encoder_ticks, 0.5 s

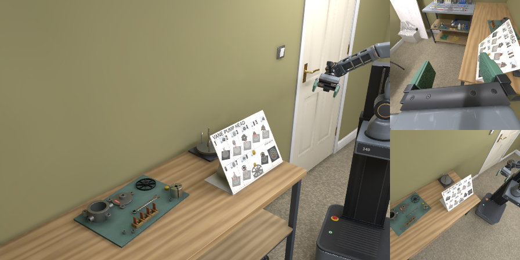R joints 86 -11 133 80 77 51, 260 -286 400, 96 -3 -26, 0 -99 14, 94. Torso joints 572. Base. Camera 2218 16 1097, -79 -42 -43, -46 89 -2
3028,1925,3565,2958,2924,2632,94,572,0,0,2048

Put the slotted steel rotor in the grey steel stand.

3025,1926,3565,2959,2922,2632,94,572,20,0,2041
